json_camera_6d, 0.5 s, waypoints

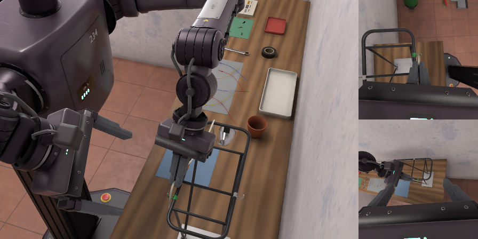R -94 79 553, 65 34 68, -7 92 -39, 110. L -6 128 765, -19 91 37, -90 -32 30, 2. Camera 948, 0 -69 -73
{"right": {"position": [-0.094, 0.079, 0.553], "rotation": [0.761, -0.208, -0.615, -0.065, 0.918, -0.392], "gripper": 0.110}, "left": {"position": [-0.006, 0.128, 0.765], "rotation": [-0.392, 0.276, -0.877, -0.899, -0.317, 0.302], "gripper": 0.002}}

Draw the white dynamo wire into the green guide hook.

{"right": {"position": [-0.094, 0.079, 0.553], "rotation": [0.760, -0.210, -0.615, -0.065, 0.917, -0.393], "gripper": 0.110}, "left": {"position": [-0.006, 0.128, 0.766], "rotation": [-0.392, 0.276, -0.878, -0.899, -0.316, 0.302], "gripper": 0.016}}
